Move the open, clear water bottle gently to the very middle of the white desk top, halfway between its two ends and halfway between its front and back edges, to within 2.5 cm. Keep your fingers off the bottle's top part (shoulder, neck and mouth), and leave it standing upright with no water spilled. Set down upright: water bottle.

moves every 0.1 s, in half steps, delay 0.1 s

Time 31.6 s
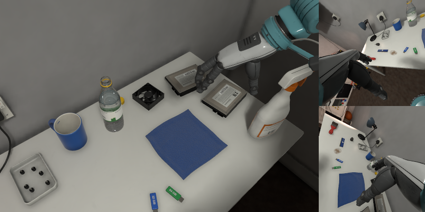C551 R539598342500600500400500509096t515488623i521606624m504606625e631529353 L535601248500600500600500491096t515512623i521394624m504394625e591559179

hold
R495498504499504502500
R488496508495508504500
R475494515490516507500
R467492522487522512500
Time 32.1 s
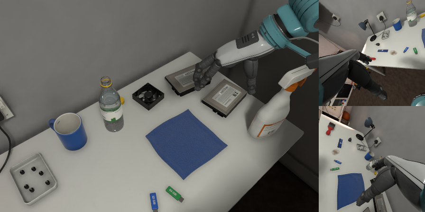C551 R537598343498600498401498513096t515488623i521606624m504606625e631530353 L535601248500600500600500491096t515512623i521394624m504394625e590559179

R460490526483526515500t500501500i500499500m500499500
R456490527482528516500
R456490527482530516500t500504501i500498501m500498500
R456490527483530515500t500502501i500498501m500497500
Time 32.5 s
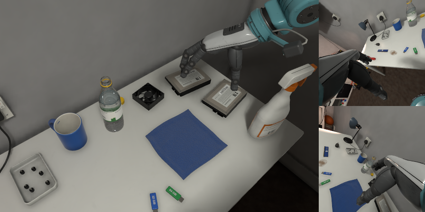C551 R528596348486598487406491532096t515489623i521604624m504606625e629535350 L535601248500600500600500491096t515512623i521394624m504394625e591559179

R456490527483530515500t500499500i500500501m500499500
R456490527483530515500t500501500i500499500m500498500
R457490525482530516500t500499500i500501500m500501500
R457490525482530516500t500501500i500501500m500499500
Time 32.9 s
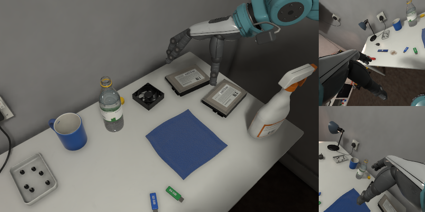C551 R518593353472594479416487553096t515491624i521602626m504603625e624541344 L535601248500600500600500491096t515512623i521394624m504394625e591559179

R456490527483530515500t500499500m500501500
R456490527483530515500t500501500i500501500m500499500
R455490525483530515500t500500501m501500500
R455490525484530517500m500499500
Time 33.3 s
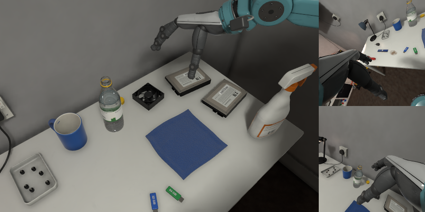C551 R508591359457586475432487572096t515491624i521603625m504604625e617548337 L535601248500600500600500491096t515512623i521394624m504394625e591559179

R455490525484530517500
R458492527483530515500
R457492525482530516500
R455492525482530516500t500501500i500502499
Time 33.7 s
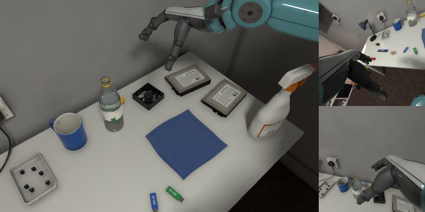C551 R498589364442577475450490586096t515491624i521601626m504603625e607553328 L535601248500600500600500491096t515512623i521394624m504394625e591559179

R457490523483530515500i500501500
R458492522485528513500
R466494518487524512500
R475494513490518509500e467498486
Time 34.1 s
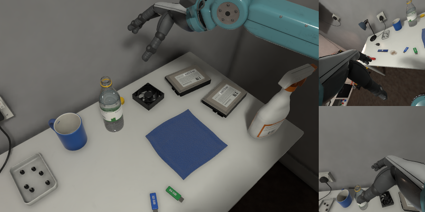C551 R488586369429568479470497595096t515492624i521602626m504603625e595555320 L535601248500600500600500491096t515512623i521394624m504394625e591559179

R485496506495510505500
R493498504499504502500
hold
R500500500
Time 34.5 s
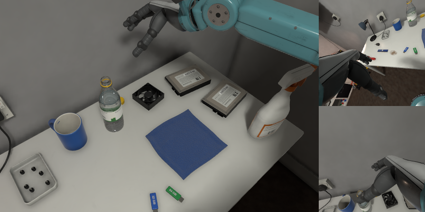C551 R486586371426564482476500597096t515492624i521602625m504603625e590555318 L535601248500600500600500491096t515512623i521394624m504394625e591559179

hold
R502504499 L500504500
R500512500e496514495 L500512500e500512500
R500524500e493528491 L500524500e500526500
R499536498e493540490 L500536500e500538500
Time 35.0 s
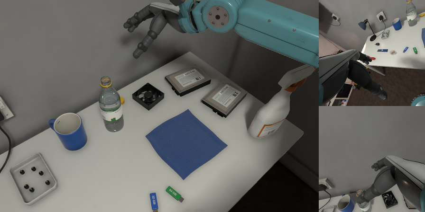C551 R486588371426564482476500597096t515492624i521602625m504603625e590556318 L535603248500600500600500491096t515512623i521394624m504394625e591559179

R500544500e493542490 L500544500e500542500
R500554500e491544490 L500554500e500542500
R500552500e494542493 L500550500e500542500
R500544500e496542495 L500544500e500542500
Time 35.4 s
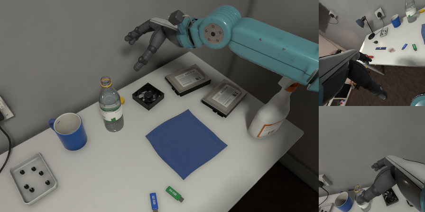C551 R486598371426564482476500597096t515492624i521602625m504603625e588564316 L535613248500600500600500491096t515512623i521394624m504394625e591568179

R500542500e496542495 L500540500e500542500
R500540500e496542495 L500540500e500542500
R500540500e496542495 L500540500e500542500
R500542500e496542495 L500542500e498542501
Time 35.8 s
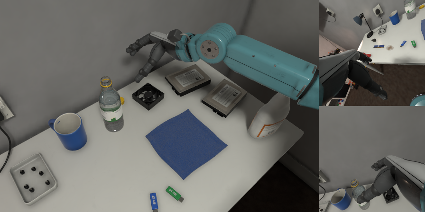C551 R486607371426564482476500597096t515492624i521602625m504603625e588573315 L535622248500600500600500491096t515512623i521394624m504394625e591577179

R500540500e497542497 L500540500e498542501
R500540500e497542497 L500540500e498542501
R500540500e495542495 L500540500e500542500
R500542500e495542495 L500542500e500542500
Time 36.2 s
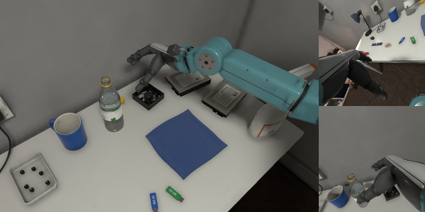C551 R486615371426564482476500597096t515492624i521602625m504603625e587582314 L535631248500600500600500491096t515512623i521394624m504394625e590585179

R500540500e497542497 L500540500e498542501
R500538500e497544497 L500540500e498542501
R500540500e495544495 L500542500e498542501
R500540500e495544495 L500540500e498542501
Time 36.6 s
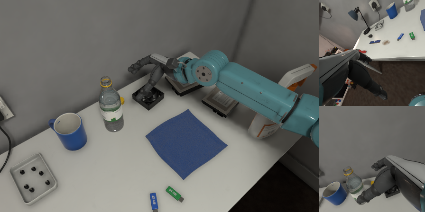C551 R486624371426564482476500597096t515492624i521602625m504603625e586591313 L535639248500600500600500491096t515512623i521394624m504394625e590594179

R500536500e495544495 L500536500e498542501
R500526500e494542493 L500526500e498540501
R500514500e494526493 L500514500e498526501
Re497508497
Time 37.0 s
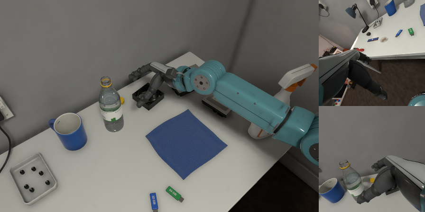C551 R486631371426564482476500597096t515492624i521602625m504603625e585601311 L535646248500600500600500491096t515512623i521394624m504394625e590603178

hold
hold
hold
R489510497t500501500i500499500m500498500e496498507
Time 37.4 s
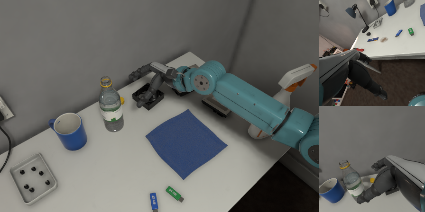C551 R486630371426564482476500597096t515492624i521602625m504603625e585602311 L535646248500600500600500491096t515512623i521394624m504394625e590604178

R477520492t500502500i500498500m500497500e492496515
R464532489t500506501m500499500e483492521
R454540486t500502500i500498500m500498500e469490517
R450542485t500504501e454486507
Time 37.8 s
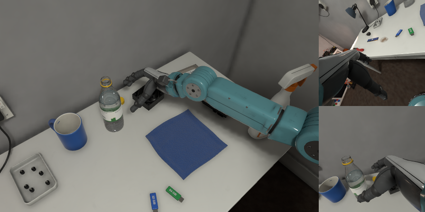C551 R480635369426564482476500597091t515495624i521600625m504601625e583601314 L535646248500600500600500491096t515512623i521394624m504394625e590604178

R450542485t500507501i500496501m500497500e448484500
R456536485t500502500i500497500m500496500e450482500
R464532489t500503500i500498500m500499500e455484502
R471524494499500498500t500498499i500501499m500498500e463484502
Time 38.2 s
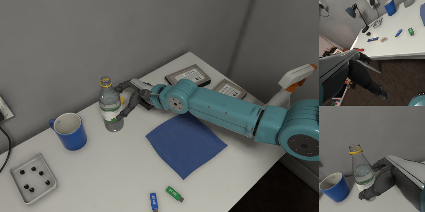C551 R470643366426564482476500597082t515500625i521596626m504597625e573597315 L535646248500600500600500491096t515512623i521394624m504394625e590604178

R480518495t500503500i500497500m500495500e472488504
R489510497i500496500e484492502
Rt499500500i500499500m500499500e494496500
Rt500505500i500498500m500499500
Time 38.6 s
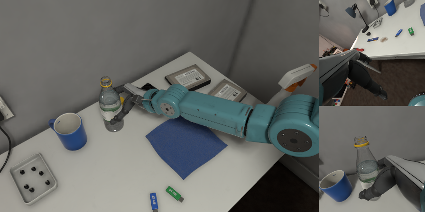C551 R466647365426565482476500597077t516501625i521593626m504593625e567595315 L535646248500600500600500491096t515512623i521394624m504394625e590604178

Rt500501500m500498500
Rt500503500i500496500m500495500
Rt500503500i500496500m500495500
Ri500496500m500495500
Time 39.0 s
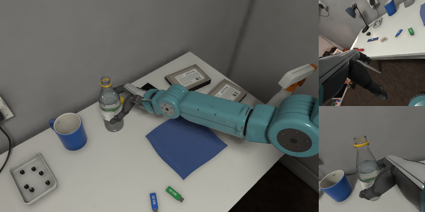C551 R466647365426565482476500597073t515503625i521591626m504591625e567595315 L535646248500600500600500491096t515512623i521394624m504394625e590604178

Rt500503500i500496500m500495500
Rt500503500i500496500m499500500
Rt500503500i500496500m500501500
R499500498t500503500i500496500
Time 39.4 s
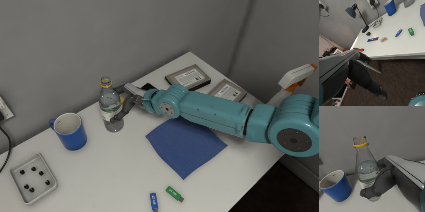C551 R466647365426565482476500597065t515507625i521587626m504588625e567595315 L535646248500600500600500491096t515512623i521394624m504394625e590604178

Rt500503500i500501500
Rt500503500
Rt500504500
hold
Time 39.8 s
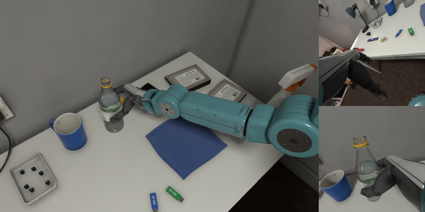C551 R466647365426565482476500597063t515510625i521587626m504589625e567595315 L535646248500600500600500491096t515512623i521394624m504394625e590604178

Rt500503500
Rt500499500
Rt500503500i500497500m500498500
Rt500508499i500494500m500497500
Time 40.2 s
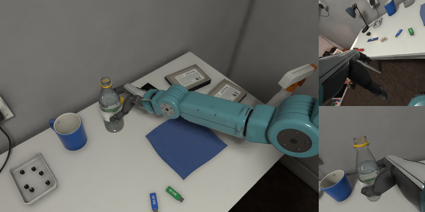C551 R466647365426565482476500597062t515512625i521588626m504589625e567595315 L535646248500600500600500491096t515512623i521394624m504394625e590604178

Rt500511499i500492500m500496500
hold
Rt500511499i500492500m500495500
Rt501511499i500492500
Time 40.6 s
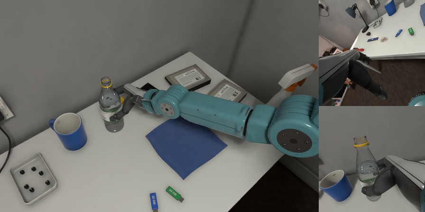C551 R466647365426565482476500597057t515514624i521585626m504587625e567595315 L535646248500600500600500491096t515512623i521394624m504394625e590604178

hold
R500498500t501511498i500492499m500495499
R500490500
R500482500
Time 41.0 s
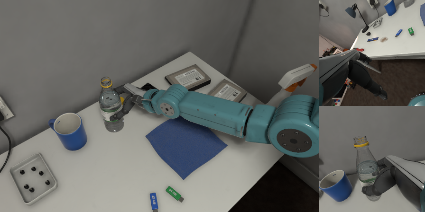C551 R466647365426565482476500597055t515515624i521584625m504585625e567595315 L535646248500600500600500491096t515512623i521394624m504394625e590604178

R501472502
R501468502
R500468500
R500474500t503511499
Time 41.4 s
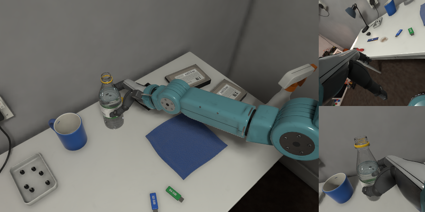C551 R466642365426565482476500597054t514515624i521583625m504585625e569595314 L535646248500600500600500491096t515512623i521394624m504394625e590604178

R500484500
hold
hold
R501498487501496502500
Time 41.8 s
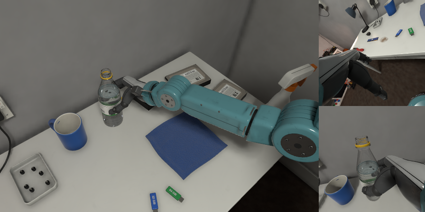C551 R466639365426565482476500597054t515515624i521583625m504585625e569596313 L535646248500600500600500491096t515512623i521394624m504394625e590604178

R503498474501494502500
R506498461500490500500
R504498447500488500500
R507498436500484500500
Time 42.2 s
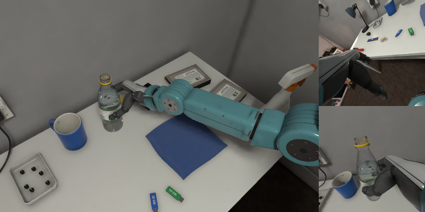C551 R467639359427565478471500596054t515515624i521583625m504585625e572597312 L535646248500600500600500491096t515512623i521394624m504394625e590604178

R507498427500482500500
R507498423500482500500
R507498421500482500500
R507498421500482500500e532510497
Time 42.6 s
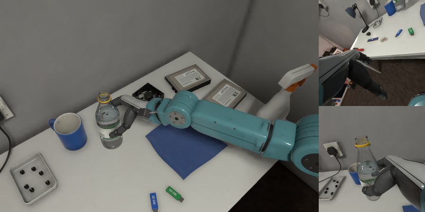C551 R468639343430565469459500591054t515515624i521583625m504585625e577600307 L535646248500600500600500491096t515512623i521394624m504394625e590604178

R507498421500480500500e533508514
R507502427498482501500e531506520
R507506436498484501500e523504523
R505516453500488500500e513502515
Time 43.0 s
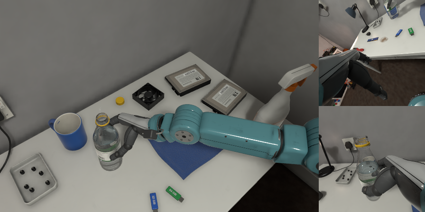C551 R470640327435565460448500585054t515515624i521583625m504585625e584602308 L535646248500600500600500491096t515512623i521394624m504394625e590604178

R503524474e504500507
R501526489501496502500t503511499i499493500e497498503
R499522498e494498502
R500516500e494498502
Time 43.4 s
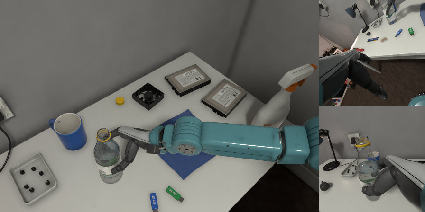C551 R470645322437565457444500583054t515515624i521584625m504585625e585602310 L535646248500600500600500491096t515512623i521394624m504394625e590604178

R500510500e496500501
R500504500
R502502501499500498500
hold
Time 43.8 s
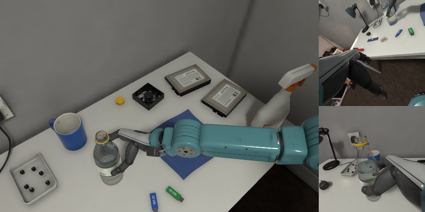C551 R470647322437564457444499583054t516515624i520584625m504585625e584602310 L535646248500600500600500491096t515512623i521394624m504394625e590604178

hold
R500502500t500508500i500494500m500497500
Rt500503500i500498500m500499500
R500502500t500499500i500501500m500501500
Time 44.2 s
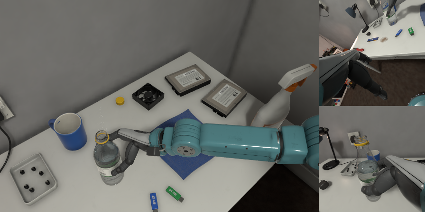C551 R470647322437565457444500583054t517514624i521583625m504584625e584602310 L535646248500600500600500491096t515512623i521394624m504394625e590604178

Ri500502500m500502500
Rt500499500i500503500m500503500
Rt500499500i500503500m500503500
Rt500494500i500505500m500506500
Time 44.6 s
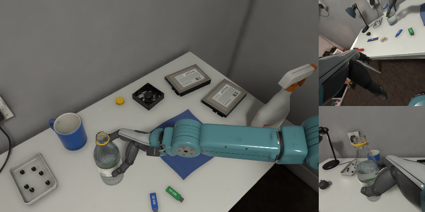C551 R470647322437565457444500583059t517512624i521586625m504587625e584602310 L535646248500600500600500491096t515512623i521394624m504394625e590604178

Rt499490500i500505500
Ri500502500m500502500
Rt499496500
R502498499t499497500i500502500m500501500
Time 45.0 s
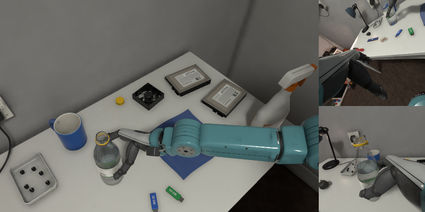C551 R470647322437565457444500583073t516503625i521590625m504591625e584602310 L535646248500600500600500491096t515512623i521394624m504394625e590604178

R507492504t499493500i500508500m500507500
R518482512t500487499i500513499m500513500
R531468520
R541460528t500494499e549502534
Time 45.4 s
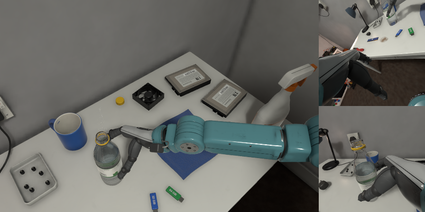C551 R473645323437565457444500583091t515494624i521600625m504600625e586602311 L535646248500600500600500491096t515512623i521394624m504394625e590604178

R547452534i500502500e556498542
R552448535e558496542
R549450532e554492537
R543456527e545490533
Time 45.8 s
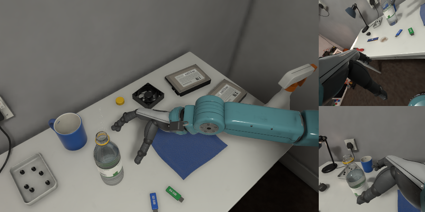C551 R483634330437565457444500583096t515490624i521604625m504604625e598602318 L535646248500600500600500491096t515512623i521394624m504394625e590604178

R531466522
R521478515
R511490509
hold
